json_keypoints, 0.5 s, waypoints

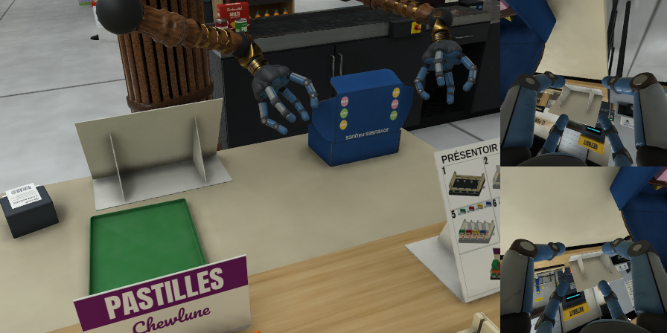R 680 -91 213, 78 3 -63, 54 48 69, 99, tips 0 -60 179, 60 0 179, 0 59 179, -60 0 179. L 907 375 213, 47 -62 -63, 3 72 -70, 101, tips 0 60 179, 60 0 179, 0 -60 179, -60 0 179. Base. Camera 1477 -1027 735, -64 59 -49, 70 72 -5
{"right": {"points": [586.8, -94.3, 288.4, 647.7, -119.4, 171.7, 712.5, -62.6, 254.3], "thumb": [0.0, -59.8, 178.7], "index": [59.7, 0.4, 178.9], "middle": [-0.5, 59.1, 179.2], "ring": [-60.0, 0.1, 179.2]}, "left": {"points": [851.2, 449.4, 287.6, 909.0, 417.9, 170.6, 905.8, 331.3, 254.6], "thumb": [0.0, 60.0, 178.7], "index": [59.8, -0.1, 179.0], "middle": [0.0, -60.2, 178.8], "ring": [-59.7, -0.4, 178.7]}, "base": [0.0, 0.0, 0.000]}

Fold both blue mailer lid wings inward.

{"right": {"points": [590.8, -75.9, 288.5, 651.7, -100.9, 171.8, 716.4, -44.3, 254.3], "thumb": [0.0, -59.3, 179.4], "index": [59.4, 0.4, 178.9], "middle": [-0.5, 59.2, 179.1], "ring": [-59.2, 0.1, 179.4]}, "left": {"points": [841.5, 430.0, 288.5, 899.2, 399.6, 171.3, 896.4, 312.5, 253.9], "thumb": [0.0, 60.7, 178.7], "index": [60.1, 0.0, 179.0], "middle": [0.0, -59.8, 178.7], "ring": [-59.4, -0.5, 178.6]}, "base": [0.0, -0.4, 0.000]}
